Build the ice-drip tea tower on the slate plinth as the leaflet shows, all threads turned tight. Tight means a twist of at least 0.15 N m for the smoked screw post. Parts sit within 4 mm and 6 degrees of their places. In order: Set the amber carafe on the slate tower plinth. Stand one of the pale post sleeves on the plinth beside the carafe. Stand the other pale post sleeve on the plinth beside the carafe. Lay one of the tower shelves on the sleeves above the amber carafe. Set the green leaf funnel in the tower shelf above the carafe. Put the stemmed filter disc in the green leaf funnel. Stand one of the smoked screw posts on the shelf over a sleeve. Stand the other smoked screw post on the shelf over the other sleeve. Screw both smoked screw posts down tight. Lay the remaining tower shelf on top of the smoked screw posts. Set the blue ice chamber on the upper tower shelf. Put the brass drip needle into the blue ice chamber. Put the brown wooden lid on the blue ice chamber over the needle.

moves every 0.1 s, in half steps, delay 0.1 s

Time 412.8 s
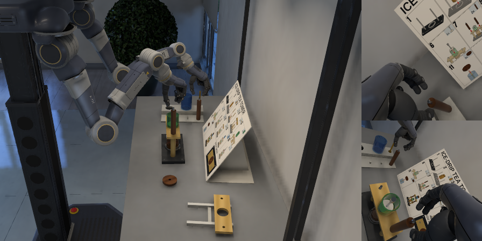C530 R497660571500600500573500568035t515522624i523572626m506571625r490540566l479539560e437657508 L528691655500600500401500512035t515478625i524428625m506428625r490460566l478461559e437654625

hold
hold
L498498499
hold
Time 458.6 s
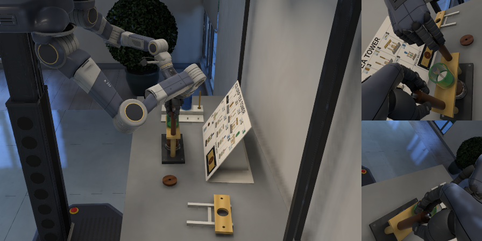C530 R498675571500600500462501593013t515534624i524562625m506563625r490540559l479540554e460639493 L496676606499600501447499585012t516467623i524440625m505439624r490460561l479460555e426625680

R497498497500600500500t502521492l500501498 L500496500498598499500
R497498500500600500500m500488495l500501498 L501496498500600500500t500480493i498511497m501510496r500499497l500500498
R497498500500602500500t502520493i498490497r500501498 L501498498500602500500
R498498499501604498500 L501498498500602500500t500482493i498511496m501509496l500499498e593472448
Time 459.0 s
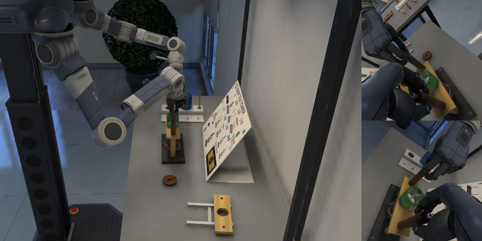C530 R498675571500600500537501593013t515534624i524561625m506563625r490541557l478541552e443650491 L496676607500600500519499598013t516467624i524440625m506438625r490460558l479460552e442621675

R498498499498604499500t502519493m499489495r499501499l500501499 L500498497500602500500t500483494i498510496r500499499l500499499
R498498499498604499500t501518493i498491497r499502499 L501498496500602500500t499485495i498509497m500508497e586466432
R498498499498606499500t501517494m500490496 L501496496502602501500i498508497r499499499l500499499
R500498497498606499500t501516494i499492497 L500496494502602501500t499486495r499499499e569468425
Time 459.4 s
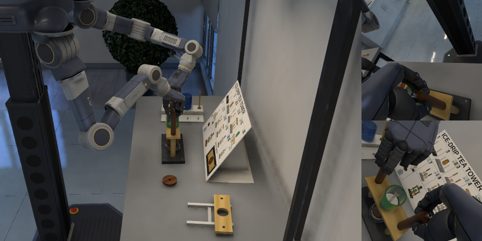C530 R497675571499600500592501539013t515534624i523562625m506562625r490543556l478542551e435657501 L496676607500600500582500557013t516467624i525440625m506438625r490459557l479458551e459614661

R500496497500594497500 L498498496500592500500
R500496497500556497500 L498496496500556500500m500507497r500498499
Rt501517494 L498496496t499485495m500508497
Rt501519494 L498496496503504500500
